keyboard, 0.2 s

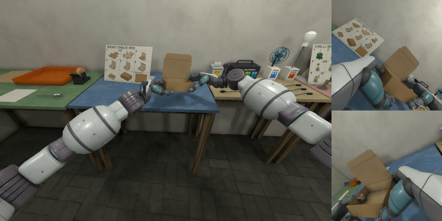R 132 330 709, -92 38 -15, -14 5 99, 115, tips 23 -6 154, 29 135 150, 6 123 155. L 11 321 650, 87 28 40, 38 11 -92, 38, tips 22 -17 153, 22 -97 155, 8 -54 93. Base. Head -2 36. Camera 1238, 0 59 81, 100 0 0

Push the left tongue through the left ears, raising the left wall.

R> x15 thumb -2 1 0 index 1 0 0 L> a5 r7 s2 k8 q2 l1 z2 index 0 -2 0
